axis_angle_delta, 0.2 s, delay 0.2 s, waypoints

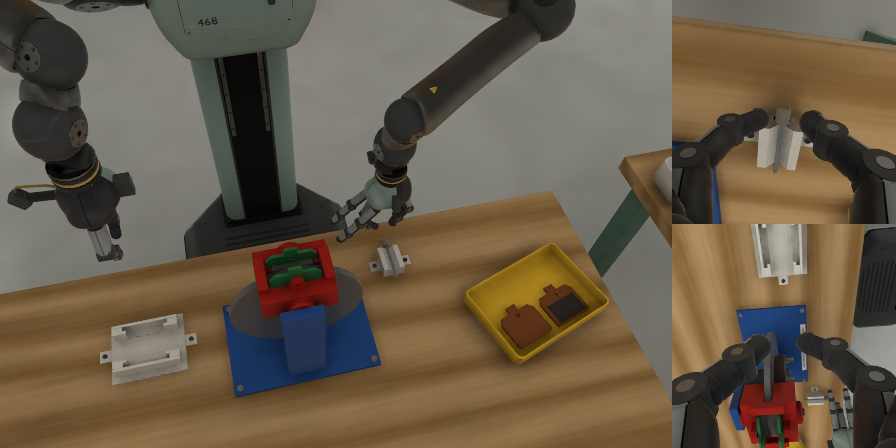R 528 -243 361, 0 1 -100, -100 1 0, 18, tips 0 -19 145, 23 101 131, 0 17 147, -23 103 129. L 390 227 69, 2 -1 -100, -4 100 -1, 22, tips 0 21 145, 23 -102 129, 0 -19 146, -23 -101 131. Base. Camera 1056 -47 1078, -55 14 -82, 23 97 1

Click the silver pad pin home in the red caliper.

right position: -0.1 0.1 0.0; rotation: -0.33 0.94 0.03 0.7; thumb: 0.0 -0.1 0.0; index: 0.0 0.2 -0.1; middle: 0.0 0.0 0.0; ring: 0.0 0.0 0.0
left position: 0.0 0.0 -1.0; rotation: 0.33 0.32 -0.89 2.3; gripper: 2.2; thumb: 0.0 0.1 0.0; index: 0.0 0.0 0.0; middle: 0.0 -0.1 0.0; ring: 0.0 -0.2 -0.2
base: 0.0 0.0 0.0
